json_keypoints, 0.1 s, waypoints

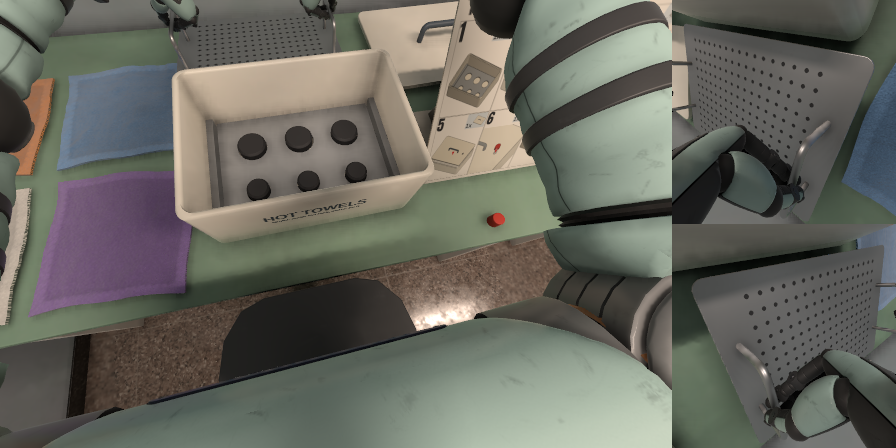R 756 -144 899, 52 -48 -71, 0 83 -56, 1, tips 13 31 104, 19 43 106, 3 46 105. L 754 167 899, 52 48 -71, 0 83 56, 1, tips 13 -30 104, 17 -43 106, 4 -46 105. Base. Camera 183 -15 1236, 29 -12 -95, -22 -97 6
{"right": {"points": [694.2, -87.1, 983.9, 756.3, -153.1, 904.5, 756.4, -135.9, 893.0], "thumb": [12.6, 31.1, 104.0], "index": [19.2, 42.8, 105.6], "middle": [2.7, 46.0, 105.0]}, "left": {"points": [692.1, 109.7, 984.1, 754.2, 175.9, 904.9, 754.2, 158.5, 893.1], "thumb": [12.5, -30.4, 104.2], "index": [17.0, -42.6, 105.6], "middle": [3.7, -45.5, 105.0]}, "base": [0.0, 0.0, 0.000]}

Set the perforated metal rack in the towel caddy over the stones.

{"right": {"points": [695.2, -86.5, 1034.2, 756.4, -152.8, 954.4, 756.4, -136.2, 943.2], "thumb": [15.0, 51.0, 95.8], "index": [16.2, 27.8, 97.6], "middle": [3.7, 39.4, 100.6]}, "left": {"points": [692.3, 109.7, 1024.3, 754.2, 175.4, 944.6, 754.2, 158.9, 933.4], "thumb": [14.9, -51.7, 94.9], "index": [16.2, -26.9, 98.9], "middle": [3.4, -39.6, 101.0]}}
